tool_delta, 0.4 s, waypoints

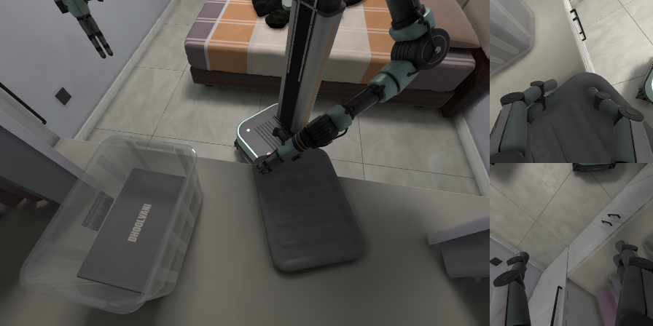R -501 417 729, 0 100 0, 57 0 -82, 126, tips 0 -75 146, 12 74 147, -12 74 147. L 44 681 399, -70 72 -5, 40 45 80, 44, tips 0 32 146, 12 -29 147, -12 -28 146. Camera 731, -3 86 51, 100 3 0

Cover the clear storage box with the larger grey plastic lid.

R499500500500500500500 L542485543500500499502t500502500i500500499m500500500
